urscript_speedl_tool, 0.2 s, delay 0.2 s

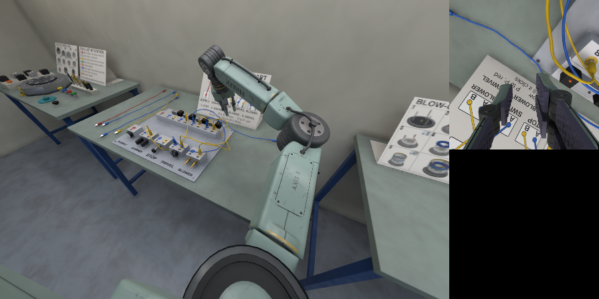R 25 351 640, 26 89 36, -96 29 -2, 26. Base. Camera 1354, 0 69 72, 100 0 0

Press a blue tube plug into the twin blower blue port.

speedl(in_tool([-0.040, -0.193, 0.101, 0.03, 0.36, 1.80]), a=5)
rq_move(199)
set_base([0.000, 0.000, 0.00])
